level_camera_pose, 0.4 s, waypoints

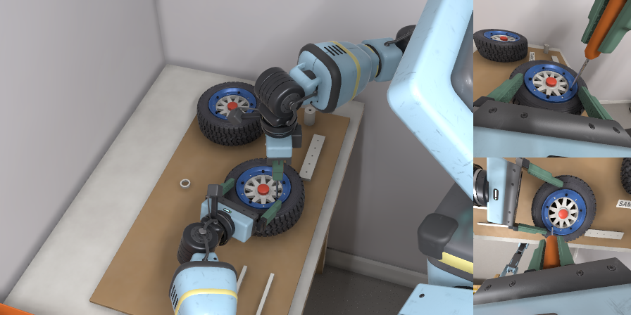R 50 892 783, 0 100 -1, 1 1 100, 22. L -3 980 787, 52 27 81, 84 0 -54, 110. Base. Camera 1078, -3 74 68, 100 4 0
R512723446500600499501501600022 L499745447552527581584500446110 B500500500

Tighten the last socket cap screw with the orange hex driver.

R512725446500600499528501596013 L499746447552528581584499446110
